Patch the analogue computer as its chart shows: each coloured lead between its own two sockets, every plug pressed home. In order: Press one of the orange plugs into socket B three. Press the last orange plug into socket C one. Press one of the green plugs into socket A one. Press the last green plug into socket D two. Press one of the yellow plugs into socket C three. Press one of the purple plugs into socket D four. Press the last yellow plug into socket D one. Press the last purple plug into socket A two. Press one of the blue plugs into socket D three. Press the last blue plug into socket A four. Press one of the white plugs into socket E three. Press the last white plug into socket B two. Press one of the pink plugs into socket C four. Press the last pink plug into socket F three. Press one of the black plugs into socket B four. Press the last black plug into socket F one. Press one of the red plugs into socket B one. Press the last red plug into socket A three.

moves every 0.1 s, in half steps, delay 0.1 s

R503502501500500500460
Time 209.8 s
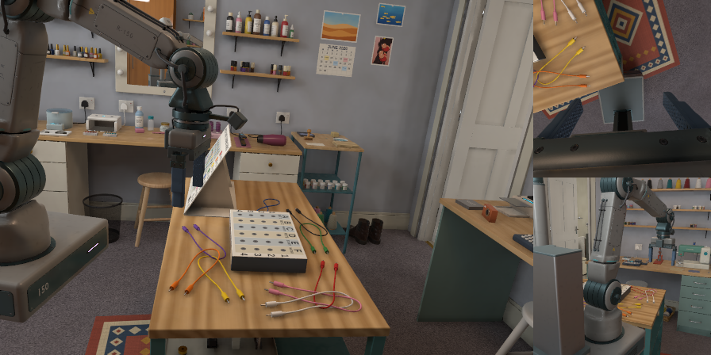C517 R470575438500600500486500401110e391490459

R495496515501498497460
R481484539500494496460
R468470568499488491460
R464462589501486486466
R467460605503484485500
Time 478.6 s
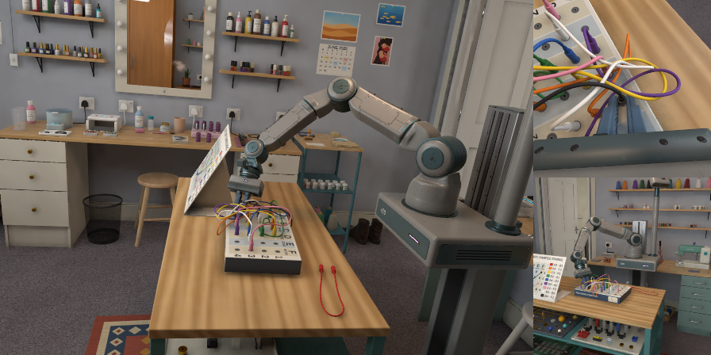C517 R489637566481580443405500532011e565535608

R497510499
hold
hold
R497510499499498498510
R497510499499498498508
hold
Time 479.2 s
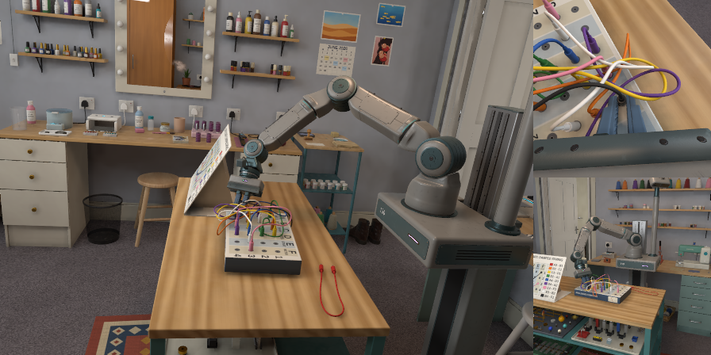C517 R489637566482580443405501531021e565535608

hold
R500496504
R502476515
R506456522500500500500
R508446521
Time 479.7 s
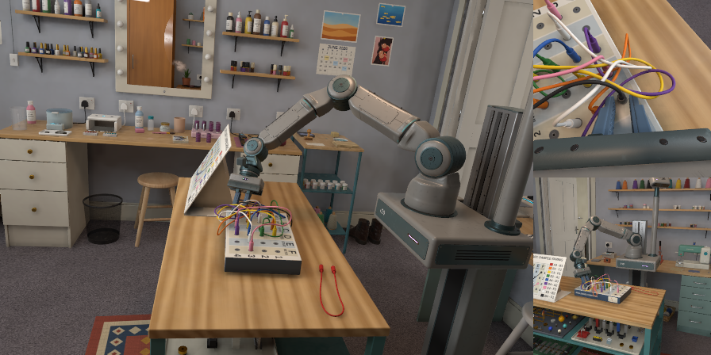C517 R490633568482581444405501531019e568531609

R509438516503500498500
R506426510505500497500
R512420509510498497511
R524422514515496494500
R547442533527492491500
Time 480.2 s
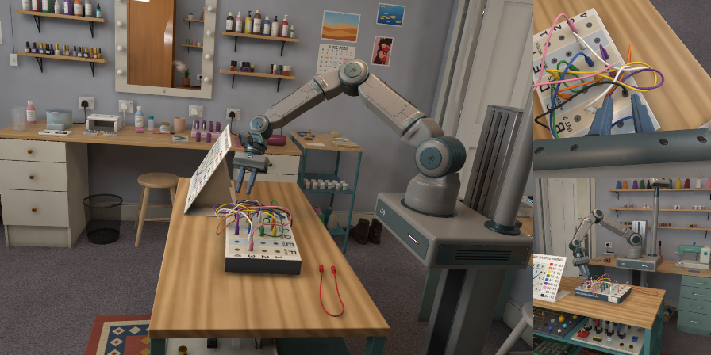C517 R493613573484584448405500531030e575514604

R578476558543486486500
R598500577553482483500
R605510584558480484500
R598524584559480486508
R587542577558484489500
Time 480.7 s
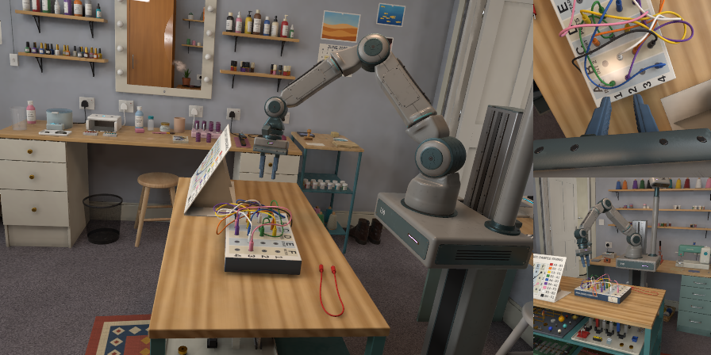C517 R517609590499599488402502517033e584495588

R565560564552488493500
R545574548544490495500
R530584536538494498500
R519590528534496499500
R515584521530498499500
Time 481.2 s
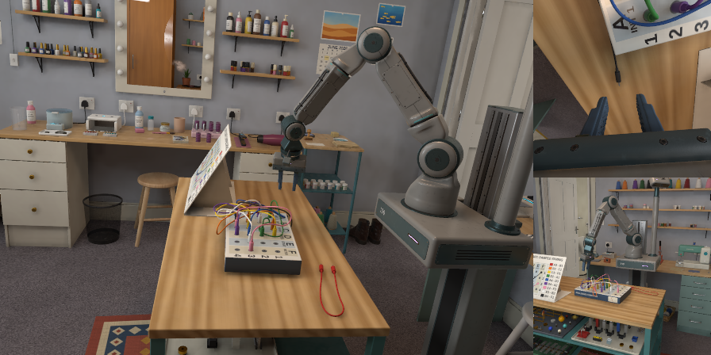C517 R532626604504596529400501509038e572498574

R510574517525498499500
R507552512519498501500
hold
hold
hold
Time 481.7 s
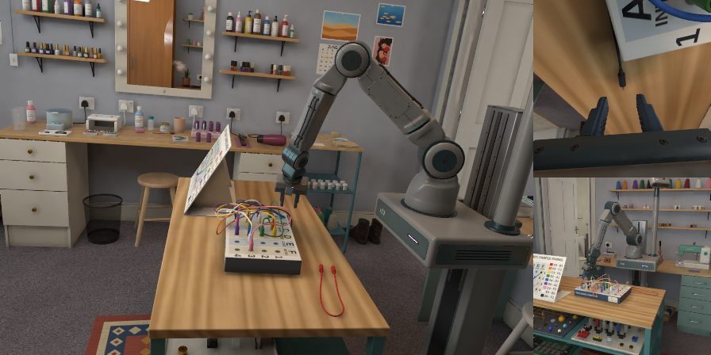C517 R534638608503590544400500508038e561506563

hold
R495532499500500500490
R496558500
R494562501499498498500
R495550499
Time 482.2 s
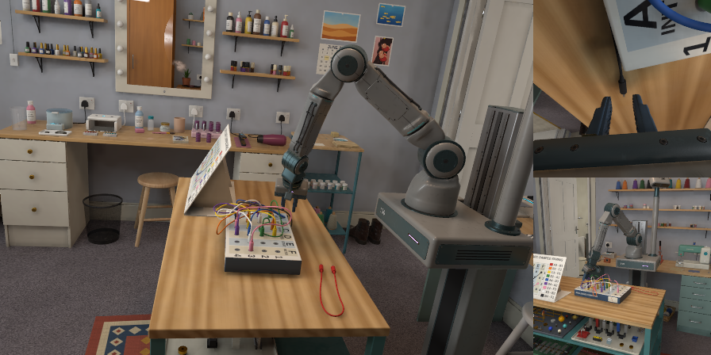C517 R534646608503590544400500508028e555513561

R497536499
R496526500
R496514500
R496512500500500500472
hold
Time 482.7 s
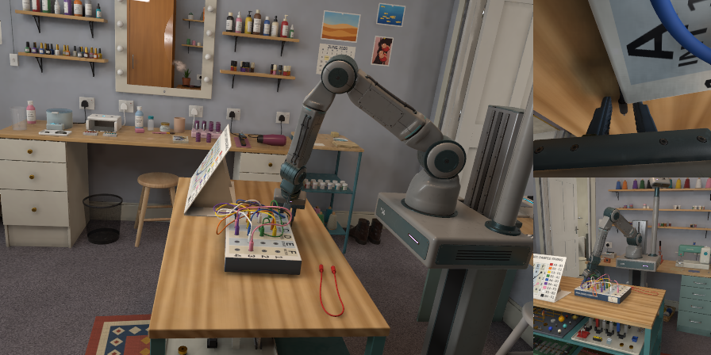C517 R534652608503590544400500507028e552517559

hold
hold
hold
hold
R496480505498502504500
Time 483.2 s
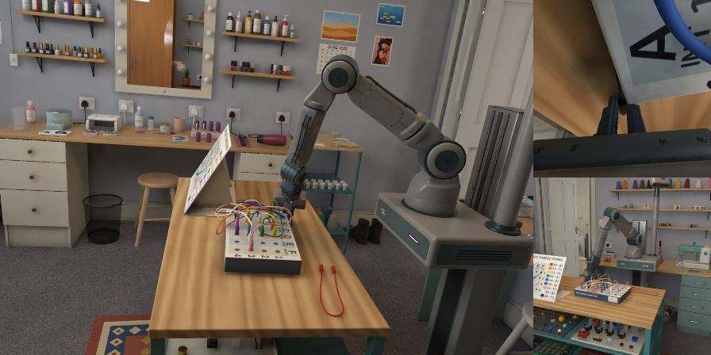C517 R534652607504590544400501507011e552517559

R499446505494506506500
R506410506491512508500
R507390500488516512500
R506384483484524516500
R507388461483532519500
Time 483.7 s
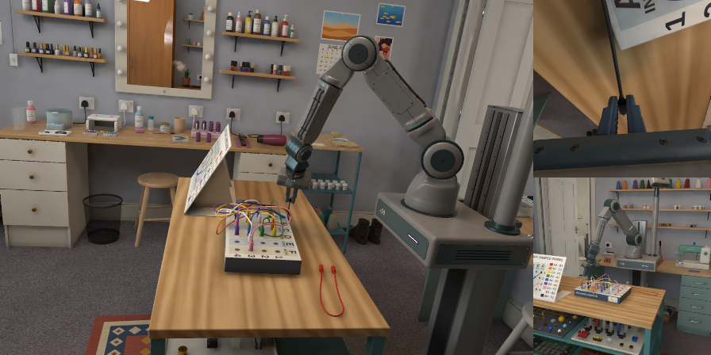C517 R535628607499594535403491520011e572496569

R508404435482542525500
R505422414482550529500
R502436401485554530500
R500444398488556530500
R497452397489558532500
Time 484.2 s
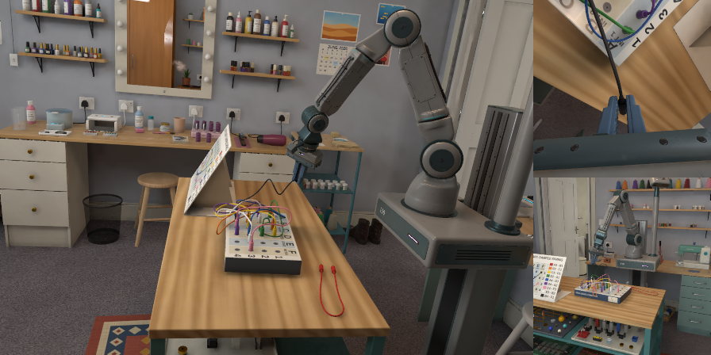C517 R537606585487596526427473563011e594480558

R496458398489558529500
R492468400490558527500
R487478403488560523500
R482490406487560521500
R477498409484560521500
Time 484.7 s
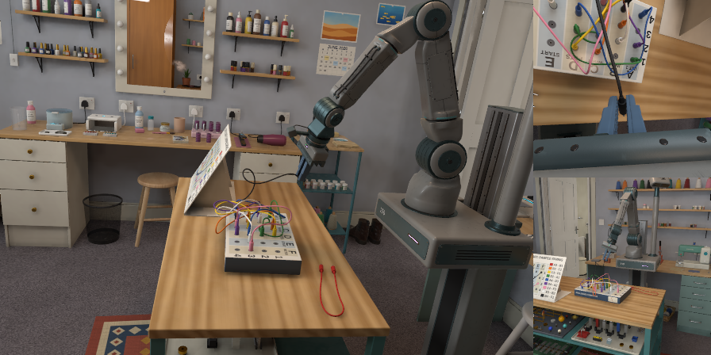C517 R535598558478594527479468592011e603477545

R474506413483560522500
R473510418483560522500
R472514421485558523500
R471514422487558526500
R472514424491560528500
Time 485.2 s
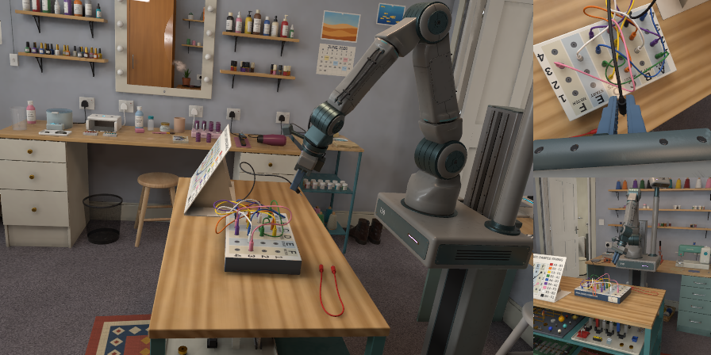C517 R529599539474592528531481593011e598479537

R474518427495560526500
R472534437500558528500
R472554452505556527500
R476572470508548525500
R477580485510540522500e464564415
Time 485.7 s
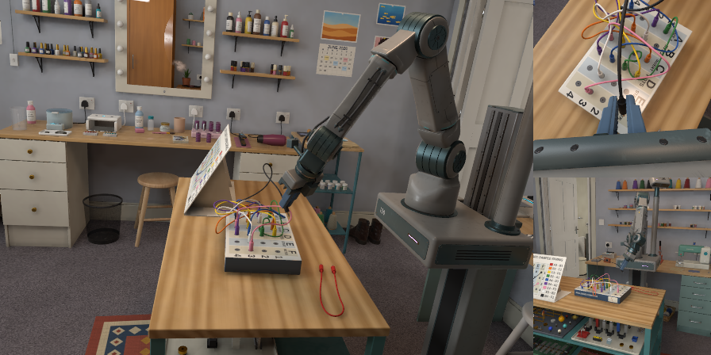C517 R522611522470584545580496560011e588491511

R484576496511532515500e467562429
R487562498509524511500e478552443
R493536500504514507500
R496514500
hold
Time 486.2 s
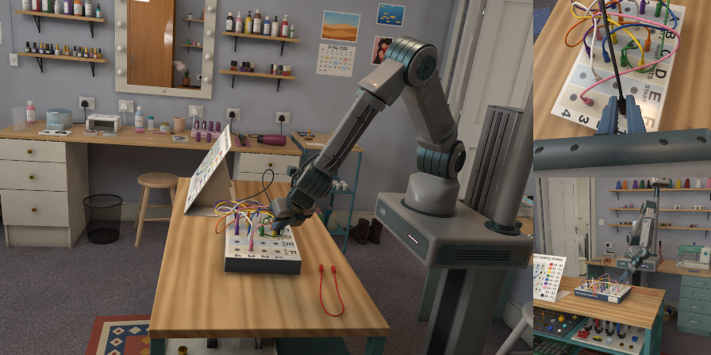C517 R519623521472578556590500544011e580504499

hold
hold
hold
R499516503502500499500
R500530504
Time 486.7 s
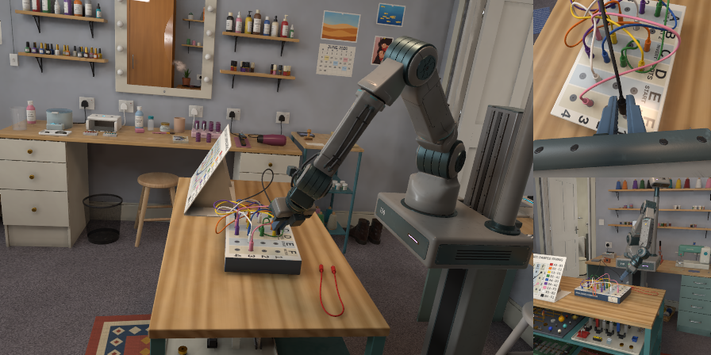C517 R519624522472578556590500544011e580505499

R499534503502500499500
R498530501502500499500
R498524501
R497518499
R497514499
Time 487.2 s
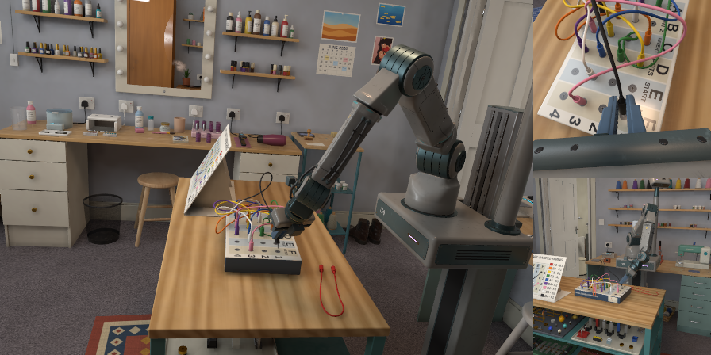C517 R520631522472578557590499544011e578509495

R497512499
R497512499
R497512499
R497510499
R497508499
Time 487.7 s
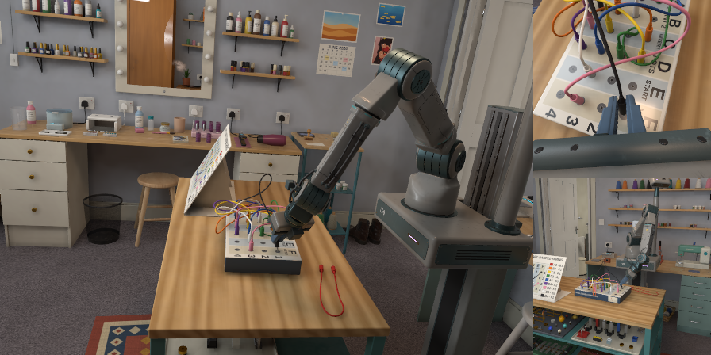C517 R520633523472577557590499544011e577511494

R500506493
R505504488
R506504483
R506504483
R505506485490500494500
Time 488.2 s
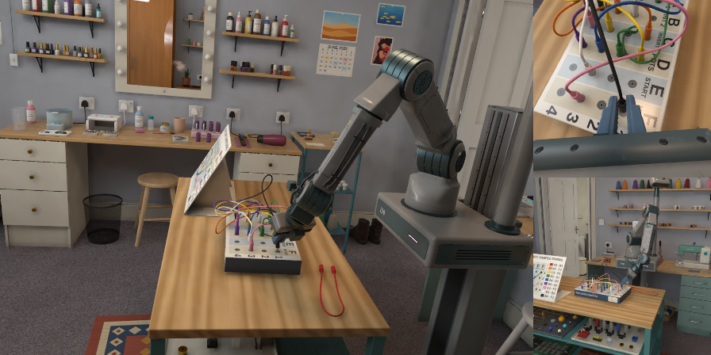C517 R521633520472577557590499544011e578511493

R503506489483500491500
R500508493494498497500
R500508496509498504500
R500508496512500505500
hold
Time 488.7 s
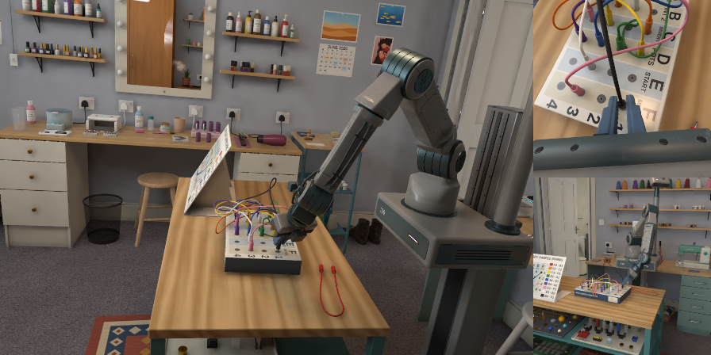C517 R521633519472577557589499545011e578511494

hold
R498516497500500500500
R500524496504500500500
R500528496
R500530496499498498500
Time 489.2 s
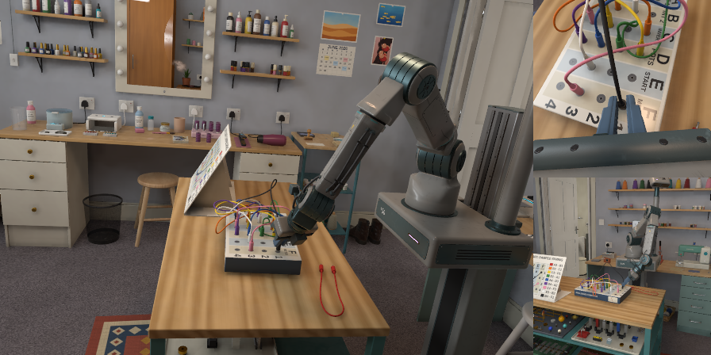C517 R521634519471575560590499544011e579514490

R501532497
R500530500
R498528501
R497528502
R496528500
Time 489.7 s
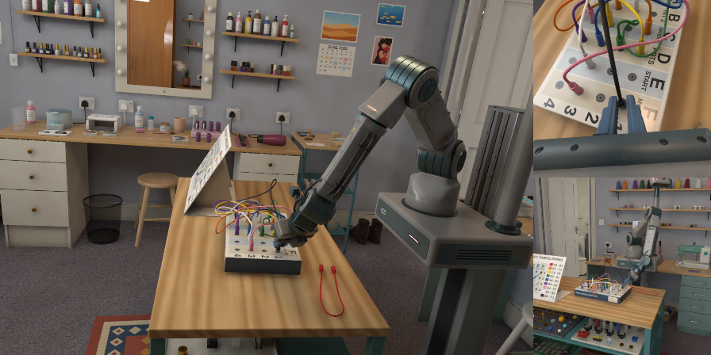C517 R521635519470574560589499545011e579515489

R496528498
hold
R498526497
R499520498
R499514498
hold
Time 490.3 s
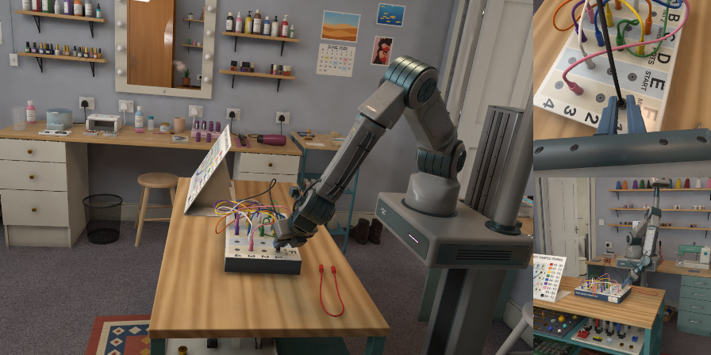C517 R521635519471575560589499545011e579515489

hold
R499508498
R497504499499500498510
R499504498499500498508
hold
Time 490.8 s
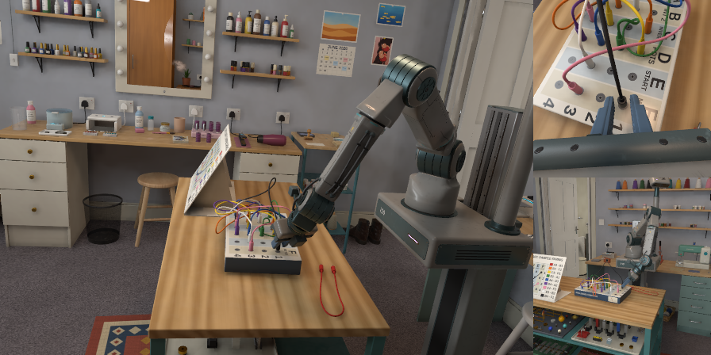C517 R521635519471575559589499545021e579514490

R498502501
hold
R497506499
R497510499499500498481
hold
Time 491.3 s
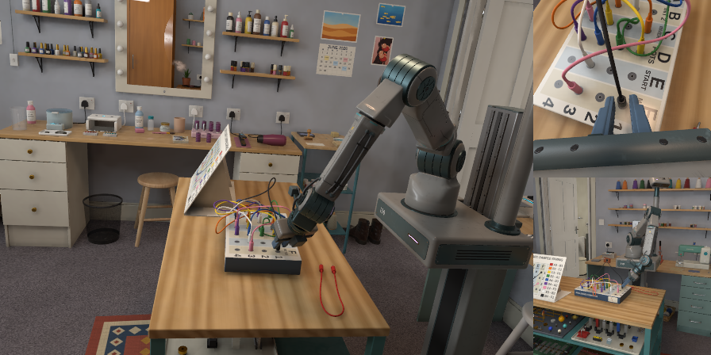C517 R521635519471576559589499545011e578514490

hold
hold
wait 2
R499514498
R501522497
R501526497
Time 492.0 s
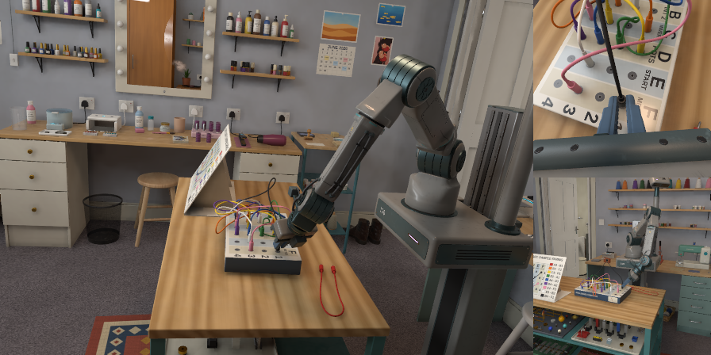C517 R521636519471575559589499545010e578515489

R499530498
R500524500
R499526503
R498526504e498500504
Re496500505
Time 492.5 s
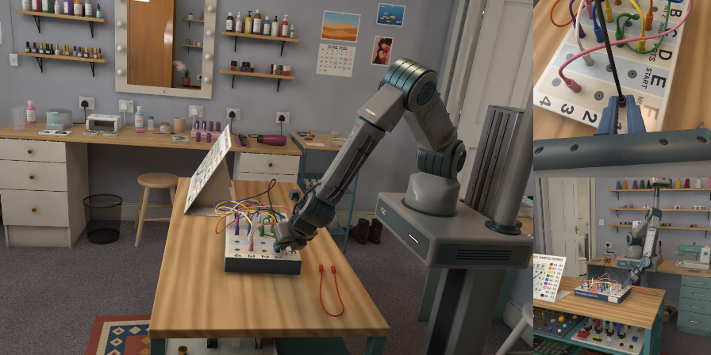C517 R521637519471575560589499545011e578516488

R496524500
hold
R496526500
R497526499
R498520501
R498514501
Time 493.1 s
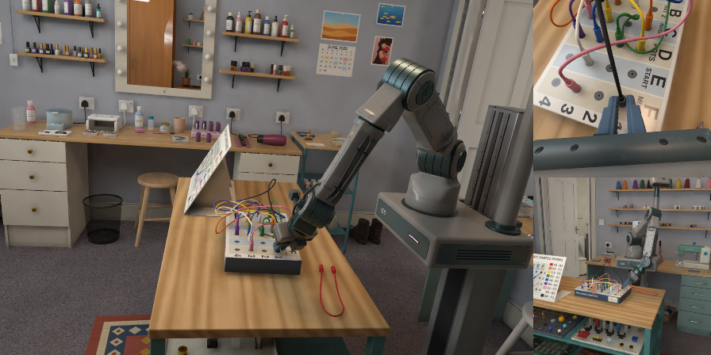C517 R521637519471575560589499545011e578516489

R498512501
hold
hold
R498512501497500499510
hold
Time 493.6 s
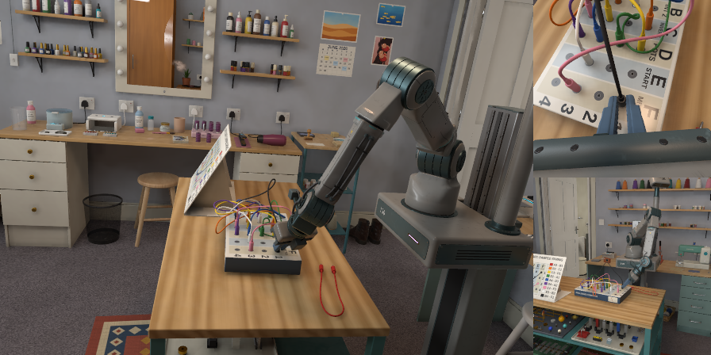C517 R521637519471575559589499545013e578516489

hold
hold
R501490490
R509466476
R517444462500498500500
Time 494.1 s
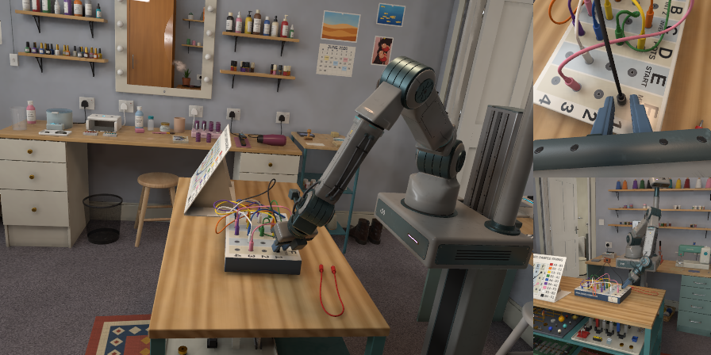C517 R522635517471576558589499545021e579513490

R522432455499496498500
R521436453496486493510
R520450458491468484500
R517470469490454478500
R513486479489448474500
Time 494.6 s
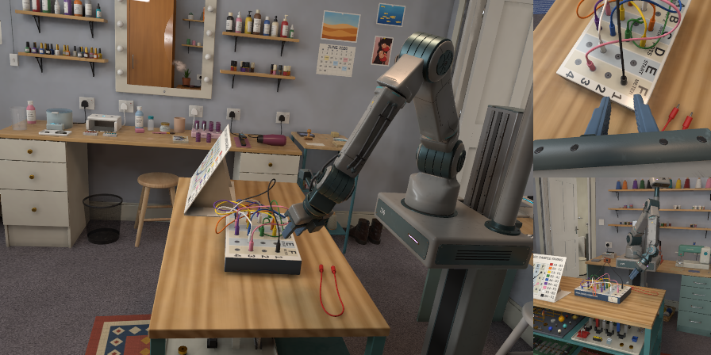C517 R529619506467582547577494564031e589498499

R513496483492446470500e506456566
R514498485493444469500e500462567
R515496486496446470500e500468563
R515494486501446469500
R516496488502446468500
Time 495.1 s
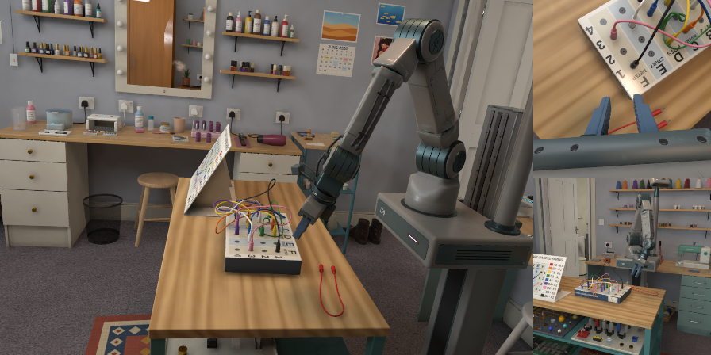C517 R533617502472592528538483591031e587491512

R517496490507446468500
R518496492510446469500
R521500492509446467500
R521506497509448464507
R523512500510450462500
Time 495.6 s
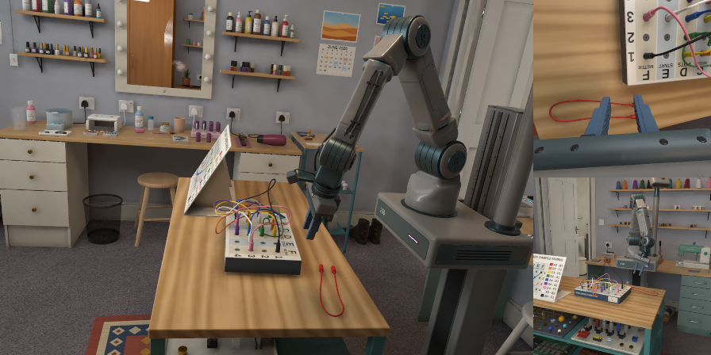C517 R539616500490596524478474594031e581491524

R525518504511452459500
R527522507511456456500
R527524510513458455500
R527524510516458456500e457536502
R526524513520458458500
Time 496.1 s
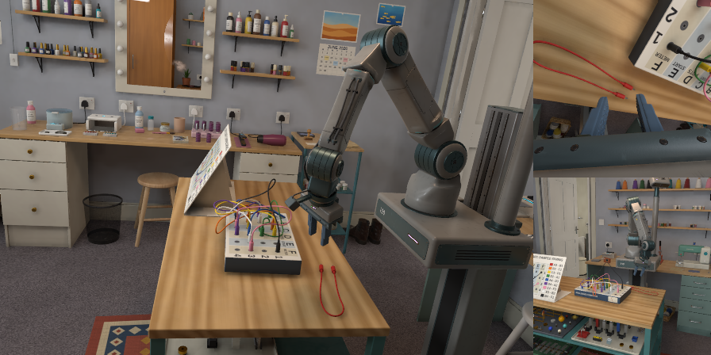C517 R547621501516592536433483572038e568500526

R523524515523456461500
R520524514527456463500
R519524512530456468500
R514532512532456472500
R507546512533456478500
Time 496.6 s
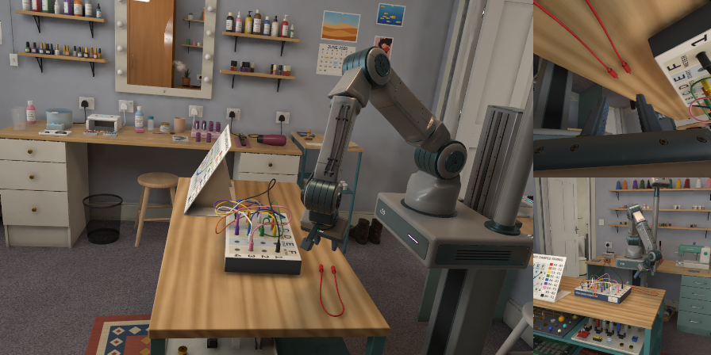C517 R553627505522572566407496536038e560515515

R501556509530460484500
R496556505523468491500
R495542503514478496500
R497522502
R497508499
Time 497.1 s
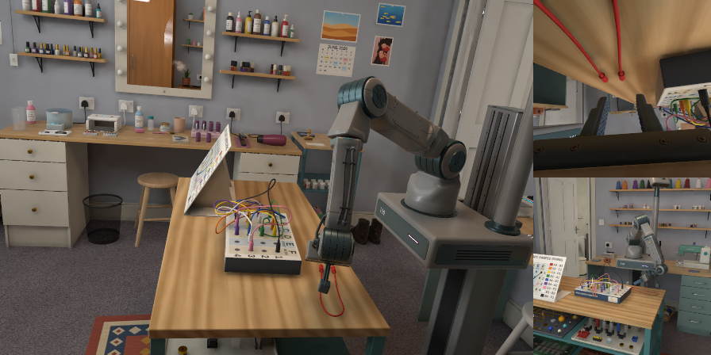C517 R553638507509557582401500511038e558529502

R497502499500500500500
hold
hold
R501518521500500500491
R502532543
R503540556
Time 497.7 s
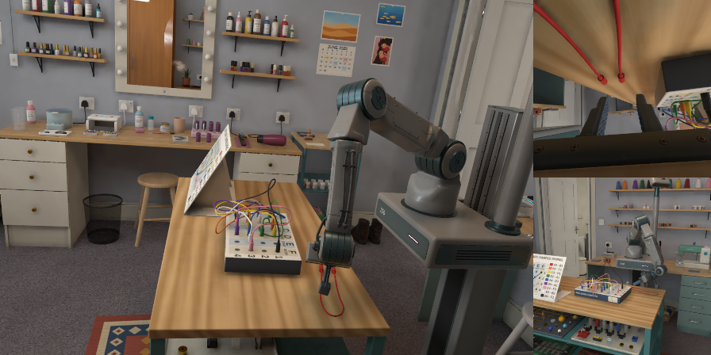C517 R553641512509557582401500511029e557530503

R504540554e485508518
R503542537
R499540519
R499532505
R498522501
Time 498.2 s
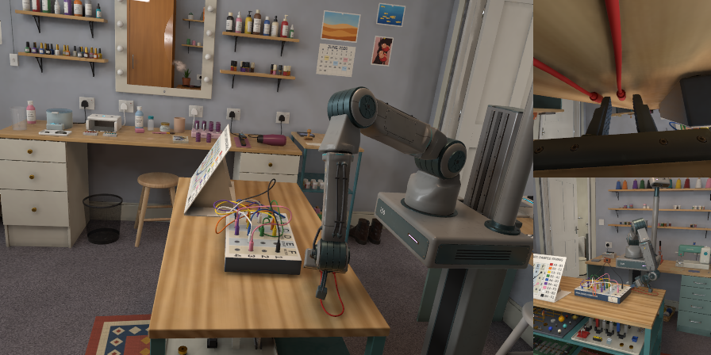C517 R554650520509557582401500511029e553535505

R497512499
R497510499498498501471
hold
R489510502498500501500
hold
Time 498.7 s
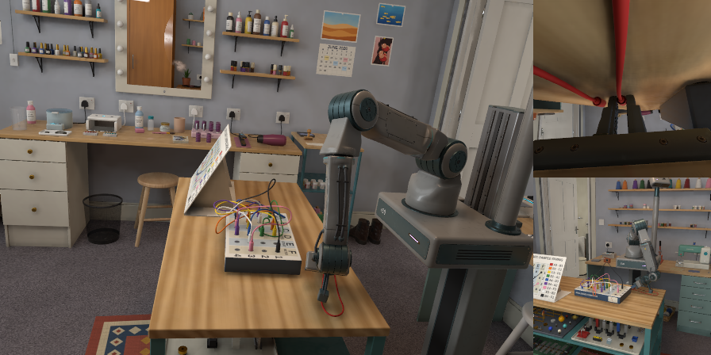C517 R555651520509557582401500511011e553537505

hold
hold
R495480508490502503500
R495448515481504504500
R498418529472512507500
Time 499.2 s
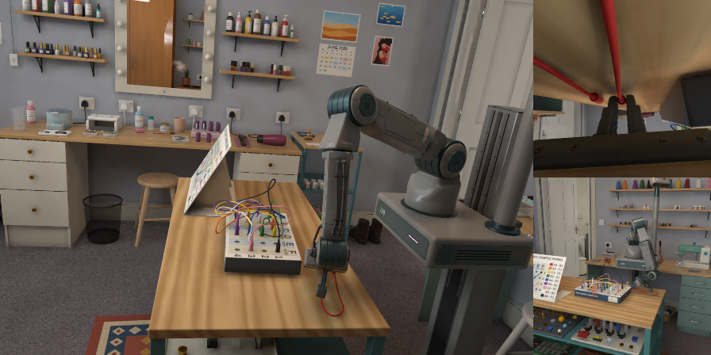C517 R554645521509562578401500512011e554528509

R496408540465520511500
R487420556457528518500
R481440569455532522500
R475456575455534526500e580398625
R468462577455534531500
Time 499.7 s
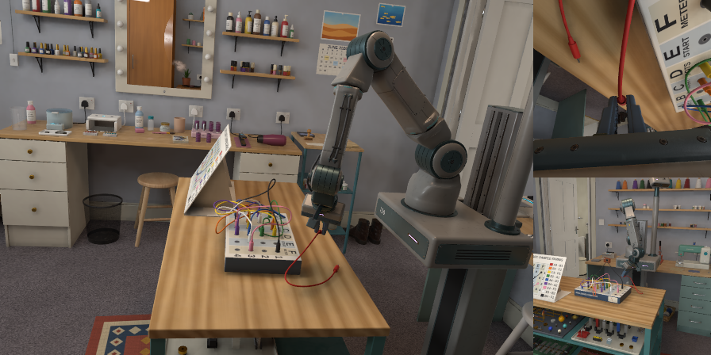C517 R552627535512586549407492535011e565501534

R466468580456534533500
R465472579456534535500
R463480575456532535500
R460488570455530534500
R461496560459524529500
